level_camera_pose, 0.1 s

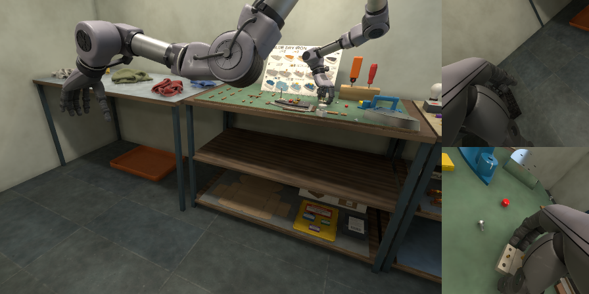R 548 334 1276, 0 100 0, 32 0 -95, 49, tips 15 15 125, 23 79 126, 5 79 126, -11 40 66, -27 38 59. L -355 216 665, 0 100 0, 85 0 -53, 96, tips 15 12 123, 26 -105 124, 5 -106 125, -16 -106 122, -40 -102 103. Base. Camera 1141, 0 43 90, 100 -1 0
R637583569500600500532500405049t500500500i500500500m500500500r500500500l500500500 L411554416500600500585500447096t500500500i500500500m500500500r500500500l500500500 B500500500

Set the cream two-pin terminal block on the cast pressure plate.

R637583569500600500532500405036t500509500i499492500m500492500r500501499
